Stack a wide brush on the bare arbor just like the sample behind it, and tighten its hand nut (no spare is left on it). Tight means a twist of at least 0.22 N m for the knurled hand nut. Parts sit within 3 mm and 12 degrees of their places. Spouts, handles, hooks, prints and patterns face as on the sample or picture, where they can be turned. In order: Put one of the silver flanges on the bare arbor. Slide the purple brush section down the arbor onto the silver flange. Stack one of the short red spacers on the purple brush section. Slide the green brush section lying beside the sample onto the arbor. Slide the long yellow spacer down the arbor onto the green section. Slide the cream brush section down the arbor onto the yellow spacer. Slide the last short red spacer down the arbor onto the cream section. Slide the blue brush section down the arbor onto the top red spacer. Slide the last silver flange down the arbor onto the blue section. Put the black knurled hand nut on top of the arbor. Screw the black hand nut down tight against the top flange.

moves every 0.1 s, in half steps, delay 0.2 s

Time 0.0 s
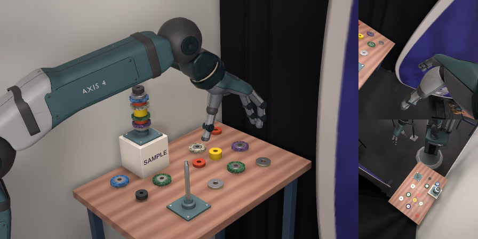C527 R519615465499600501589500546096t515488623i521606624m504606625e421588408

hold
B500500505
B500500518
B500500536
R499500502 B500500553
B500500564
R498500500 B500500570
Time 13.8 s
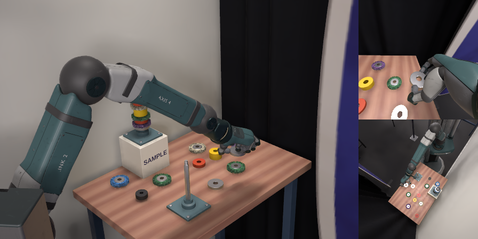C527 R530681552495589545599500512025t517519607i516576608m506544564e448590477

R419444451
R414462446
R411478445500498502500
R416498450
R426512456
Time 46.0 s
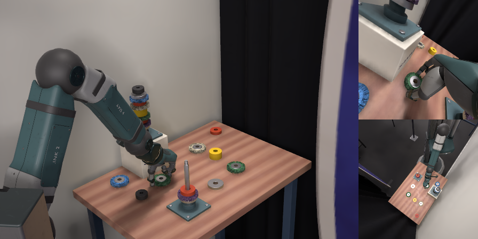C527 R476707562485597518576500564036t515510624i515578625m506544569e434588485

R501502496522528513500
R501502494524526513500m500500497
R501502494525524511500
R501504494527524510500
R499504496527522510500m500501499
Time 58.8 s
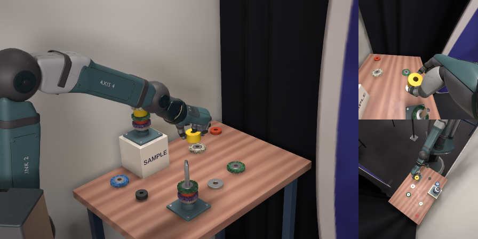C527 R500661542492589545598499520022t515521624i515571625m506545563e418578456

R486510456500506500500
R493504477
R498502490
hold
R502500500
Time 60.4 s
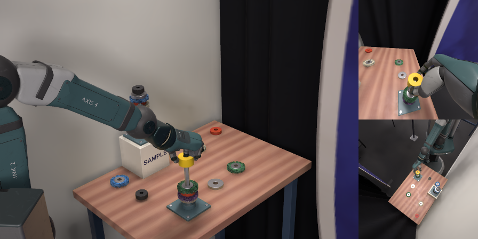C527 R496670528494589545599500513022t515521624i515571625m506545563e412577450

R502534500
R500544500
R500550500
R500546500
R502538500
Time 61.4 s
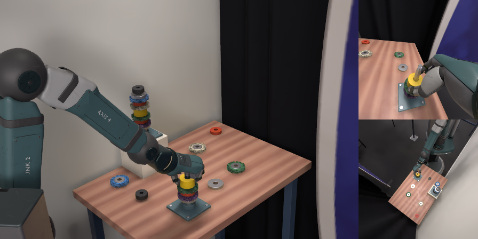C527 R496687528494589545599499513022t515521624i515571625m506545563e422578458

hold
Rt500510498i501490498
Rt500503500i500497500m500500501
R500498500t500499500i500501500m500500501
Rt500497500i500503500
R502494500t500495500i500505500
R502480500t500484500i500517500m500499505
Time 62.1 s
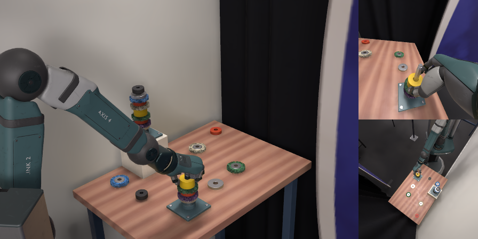C527 R495687528494589545599500513024t515520624i515572626m506545563e423578458

R500462500t500487500i500514500m500500506
R498438500t500491500m500500506
R500420500m500500506
R500420500m500499505
R501432506
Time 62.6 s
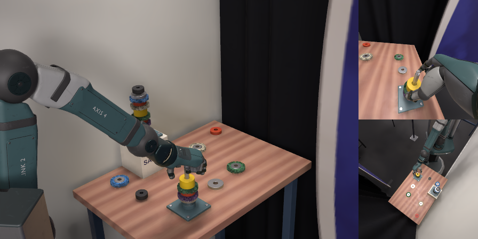C527 R496681527494589545599500513045t515506624i515587626m506544568e418578454

R504450526502498501500
R507466548504496501500
R509484576506494501500
R513496600509492502500
R514508612509492502500
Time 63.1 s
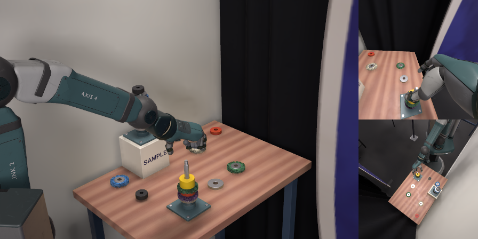C527 R496664532493588547599500514046t515505624i515588625m506543574e412577450

R514518616509492502500
R512526616510492500500
R512532614510492500500
R512536614509494502500
R512542612509494502500
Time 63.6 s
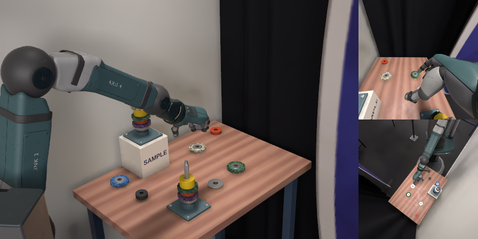C527 R500666560488585552598500522046t515505624i515589625m506543574e427580466

R513548608511496502500
R512554604511496502500
R513562600511498502500
R511570594509498502500
R510578578508498500500
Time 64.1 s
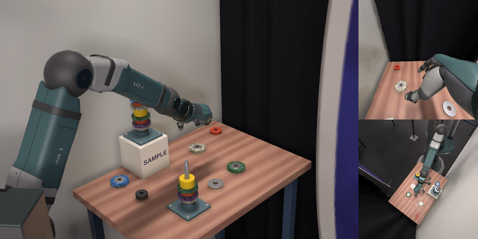C527 R503677588484581557596500526046t515505624i515589625m506543574e439591487

R507578558508500500500
R505568532
R503550514
R501528504502500500500
hold
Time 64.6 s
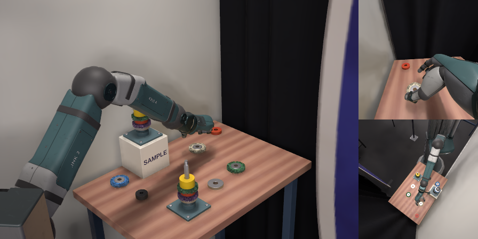C527 R505695606482577561596500528046t515505624i515589625m506543574e447606503

hold
hold
hold
R501516498
R501530498
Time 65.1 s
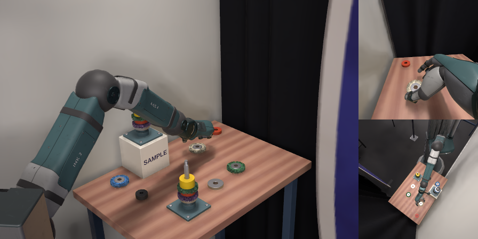C527 R505699606482577562596500528046t515505624i515589625m506543574e448608504

R500536498
R500530500
R500524500
R502518500
R500510500
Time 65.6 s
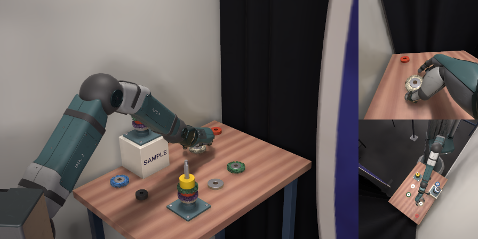C527 R505705606482577562596500527046t515505624i515589625m506543574e449611506

hold
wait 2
Rt500505500i500495500
hold
Ri500495500
Rt500504500i500495500
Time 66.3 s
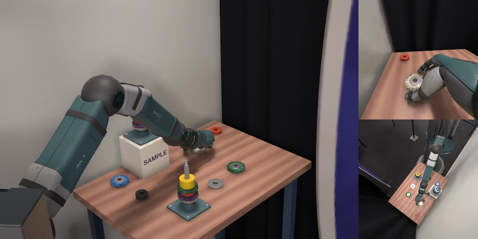C527 R505707606482577562596500527043t515507624i515586625m506543574e450612507

Rt500504500i500495500
Rt500504500i500495500
Rt500501500i500498500
Rt500505500i500495500m500500499
Rt500508499i501493499m500500497
hold
R500500500498498499500t500509499i501491499m500500497
R500498502491494498500m500500497
R500498502483488496500t500508500m500500497
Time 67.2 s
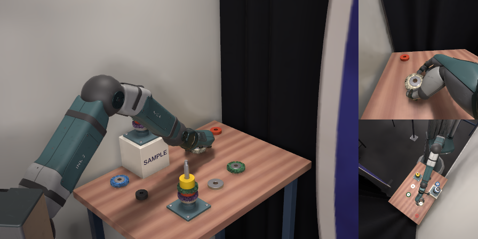C527 R505707606482577562596500527035t515512624i515580625m506543572e450612507

R501496504478484493500m500500497
R501496504475480489500
R501498506475476487500m500500497
R499498506475474487500
R499498504475474487500m500500497
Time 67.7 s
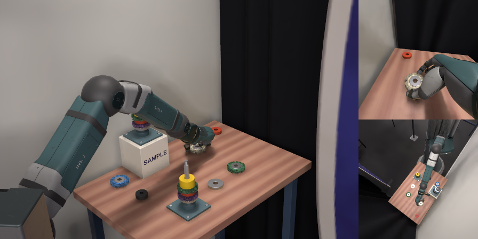C527 R505707606481586548593500538035t515511624i515580625m506544567e450613507

R499498504476474487500
R499500504478472487500
R499500504480472486500m500501499
R499498504482472486500
R499500504487474487500
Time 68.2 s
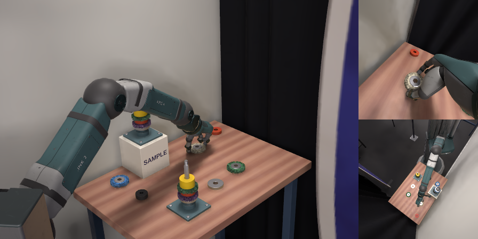C527 R505707607483596523581500559035t516511624i515580625m506544564e450616509

R499502502489480488500
R500492500492486494500
R500472498
R502448491500502500500
R503428477505508503500
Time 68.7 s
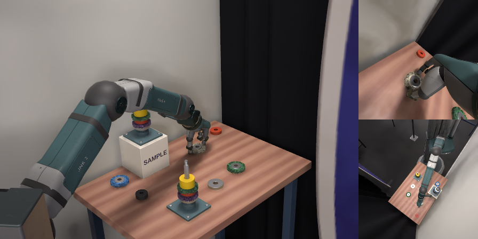C527 R505707607490599509568500574036t516511624i515580625m506545563e451618511

R503414458505514505500
R503410440506518507500
R499414426508520506500
R497420415508520506500
R492426405506520507500
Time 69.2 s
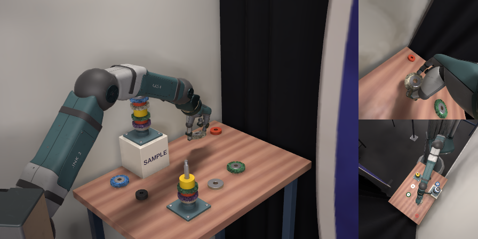C527 R505689599488598513573500568036t515511624i515580625m506545563e447605502

R488434402506518507500
R487442398505518505500
R484448395505518505500
R485456391505520505500
R483464389505522505500
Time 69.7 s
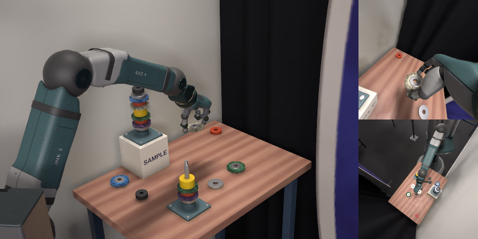C527 R503670576487597522584499554036t515511624i515580625m506545563e437587481

R482476385507524504500
R483490383509526504500
R484504387510528506500
R486512394510528506500
R490514412507522504500
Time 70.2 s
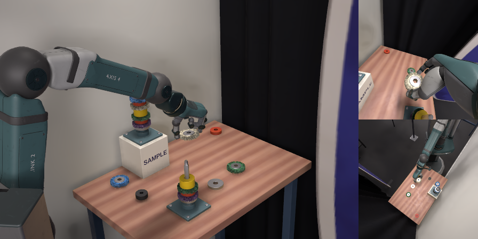C527 R498662547489594532593499536036t515511624i515580625m506545563e422578460

R493512434504516501500
R498508457502510501500t501509499m500501499
hold
R503500493500502500500
hold
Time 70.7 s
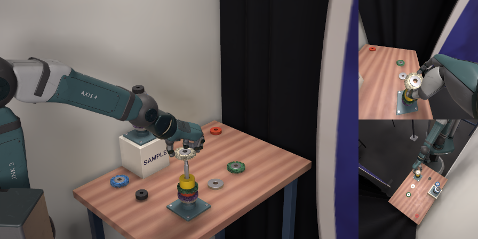C527 R495665528492591540598500519036t515511624i515580625m506545563e411577449

hold
R500508500
R500516502
R500520502
R500520500
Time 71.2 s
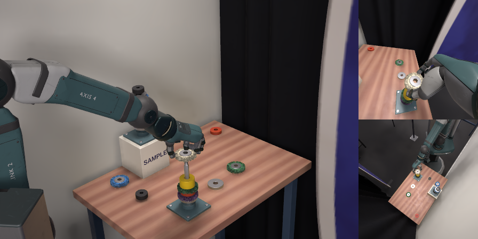C527 R496665527493591540598500518036t515512624i515580625m506546562e411577449

R500520500
R500520500
R500520500
R500522500
R500526500
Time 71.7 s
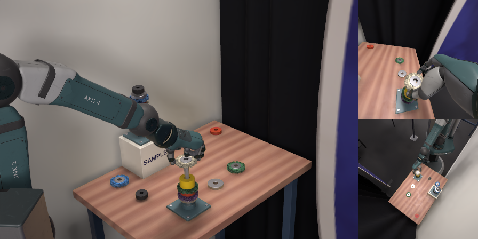C527 R496671528493591540598500518036t515512624i515580625m506546562e413577451

R500532500
R500534500
R500532500
R500526500
R500518500
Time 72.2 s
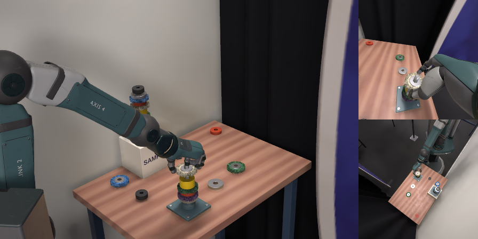C527 R496678528493591540598500518036t515512624i515580625m506546562e417577454

R500510500
hold
hold
Rt501506500i500494500
R500498500t500502500i500498500
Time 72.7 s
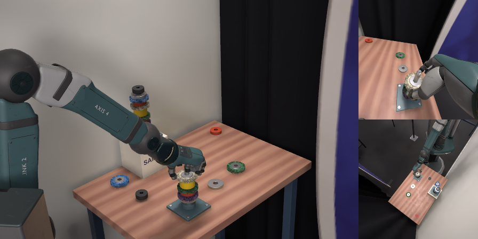C527 R496682528493591540598500518036t515512624i515580625m506546562e420578456

R500496500t500499500i500501500
R500494500t500497500i500503500
R500480500t500495500i500505500
R500462500t500495500i500506500m500499505
R500442500t500497500i500504500m500499506
R500432502m500500506
